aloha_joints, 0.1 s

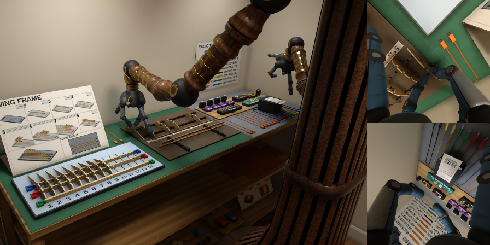R joints 45 -2 -3 125 0 -83 -110, 519 -622 1008, 49 -42 -77, 42 88 -22, 37, tips 0 -29 163, 146 0 157, 0 28 163, -146 0 158. L joints 24 32 -35 68 18 -94 -81, 748 285 830, 0 -1 -100, -3 100 -1, 11, tips 0 15 178, 144 0 160, 0 -16 179, -146 0 157. Torso joints 504. Base. Camera -478 1077 1483, 67 -62 -40, -66 -75 5
[0.425, 0.556, -0.605, 1.186, 0.311, -1.648, -1.407, 0.06, 0.000, 0.015, 0.178, 0.144, 0.000, 0.160, 0.000, -0.016, 0.179, -0.146, 0.000, 0.157, 0.784, -0.029, -0.060, 2.181, 0.007, -1.451, -1.925, 0.19, 0.000, -0.029, 0.163, 0.146, 0.000, 0.157, 0.000, 0.028, 0.163, -0.146, 0.000, 0.158, 0.504, 0.000, 0.000, 0.000]

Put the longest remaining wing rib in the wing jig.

[0.421, 0.559, -0.605, 1.169, 0.312, -1.635, -1.408, 0.06, 0.000, 0.015, 0.178, 0.146, 0.000, 0.157, 0.000, -0.015, 0.179, -0.145, 0.000, 0.158, 0.784, -0.028, -0.060, 2.181, 0.007, -1.451, -1.924, 0.19, 0.000, -0.029, 0.163, 0.146, 0.000, 0.157, 0.000, 0.028, 0.163, -0.146, 0.000, 0.158, 0.504, 0.000, 0.000, 0.000]
